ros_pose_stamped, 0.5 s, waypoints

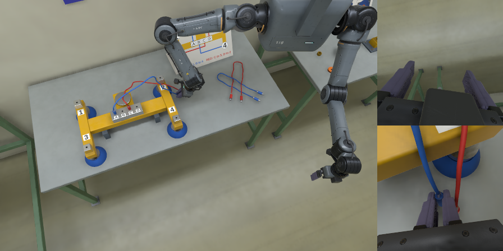R 82 -536 43, -12 -50 -86, -98 -9 19, 14. L 618 177 136, 0 0 -100, 0 -100 0, 94. Base. Camera 911 -497 1335, -43 1 -90, 1 100 1
right_pose: {position: {x: 0.0821, y: -0.5361, z: 0.0427}, orientation: {x: 0.729, y: -0.632, z: 0.123, w: 0.234}}
right_gripper: {position: 0.0143}
left_pose: {position: {x: 0.6175, y: 0.1769, z: 0.1364}, orientation: {x: -1.000, y: 0.000, z: 0.000, w: 0.000}}
left_gripper: {position: 0.0940}
base: {forward: 0.0000, left: 0.0000, turn_left: 0.000}

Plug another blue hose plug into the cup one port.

right_pose: {position: {x: 0.0976, y: -0.5264, z: 0.1278}, orientation: {x: 0.709, y: -0.662, z: 0.132, w: 0.204}}
right_gripper: {position: 0.0000}
left_pose: {position: {x: 0.6176, y: 0.1767, z: 0.1365}, orientation: {x: -1.000, y: 0.000, z: 0.000, w: 0.000}}
base: {forward: -0.0001, left: -0.0001, turn_left: 0.000}
